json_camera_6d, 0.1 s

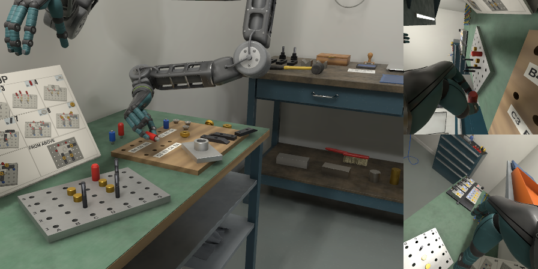R -318 -181 836, -1 95 32, -38 29 -88, 96, tips 15 -12 123, 21 106 124, 4 106 125, -13 107 122. L -149 1 1176, 55 79 -27, 58 -13 81, 6, tips 15 -31 124, 16 -61 125, 7 -44 64, -10 -42 56. Base. Camera 471, 1 -95 -32
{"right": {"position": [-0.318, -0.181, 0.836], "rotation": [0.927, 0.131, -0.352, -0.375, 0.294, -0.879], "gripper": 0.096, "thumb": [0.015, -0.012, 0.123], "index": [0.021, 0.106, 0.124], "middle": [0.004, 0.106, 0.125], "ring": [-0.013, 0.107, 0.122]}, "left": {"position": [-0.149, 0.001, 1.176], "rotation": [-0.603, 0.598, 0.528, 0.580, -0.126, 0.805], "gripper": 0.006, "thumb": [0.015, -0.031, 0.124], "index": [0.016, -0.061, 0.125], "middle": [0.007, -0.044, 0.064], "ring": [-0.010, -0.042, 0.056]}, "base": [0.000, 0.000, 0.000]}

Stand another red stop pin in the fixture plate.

{"right": {"position": [-0.318, -0.181, 0.836], "rotation": [0.927, 0.132, -0.352, -0.376, 0.293, -0.879], "gripper": 0.096, "thumb": [0.015, -0.012, 0.123], "index": [0.021, 0.106, 0.124], "middle": [0.004, 0.106, 0.125], "ring": [-0.013, 0.107, 0.122]}, "left": {"position": [-0.168, -0.006, 1.148], "rotation": [-0.724, 0.542, 0.427, 0.480, -0.048, 0.876], "gripper": 0.000, "thumb": [0.016, -0.045, 0.120], "index": [0.018, -0.047, 0.120], "middle": [0.007, -0.044, 0.063], "ring": [-0.010, -0.042, 0.056]}, "base": [0.000, 0.000, 0.000]}
